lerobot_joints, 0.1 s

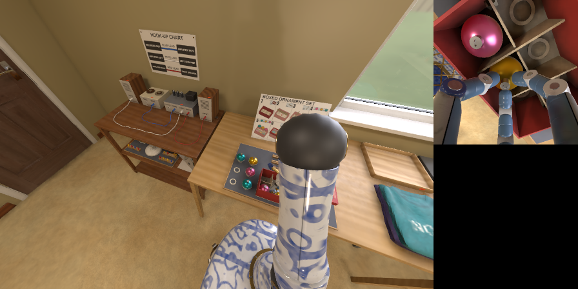R joints -42 27 -47 133 40 33 23, 396 4 82, 3 1 -100, 51 -86 1, 19, tips 0 -18 147, 15 9 147, -15 8 146. Torso joints 499. Base. Camera 13 179 760, 61 24 -75, 36 -93 0
{"j1.pos": -42.2, "j2.pos": 27.4, "j3.pos": -47.4, "j4.pos": 132.9, "j5.pos": 39.8, "j6.pos": 32.6, "j7.pos": 23.3, "grip.pos": 13, "thumb_x.pos": 0.0, "thumb_y.pos": -17.5, "thumb_z.pos": 146.8, "index_x.pos": 15.2, "index_y.pos": 8.9, "index_z.pos": 146.6, "middle_x.pos": -15.3, "middle_y.pos": 8.3, "middle_z.pos": 146.5, "t1.pos": 498.5, "forward.pos": 0.0, "left.pos": 0.0, "turn_left.pos": 0.0}

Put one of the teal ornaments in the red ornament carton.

{"j1.pos": -44.6, "j2.pos": 25.8, "j3.pos": -49.8, "j4.pos": 132.6, "j5.pos": 37.1, "j6.pos": 34.2, "j7.pos": 25.8, "grip.pos": 13, "thumb_x.pos": 0.0, "thumb_y.pos": -17.7, "thumb_z.pos": 146.8, "index_x.pos": 15.2, "index_y.pos": 9.3, "index_z.pos": 146.7, "middle_x.pos": -14.8, "middle_y.pos": 7.9, "middle_z.pos": 146.5, "t1.pos": 498.6, "forward.pos": 0.1, "left.pos": 0.2, "turn_left.pos": 0.0}
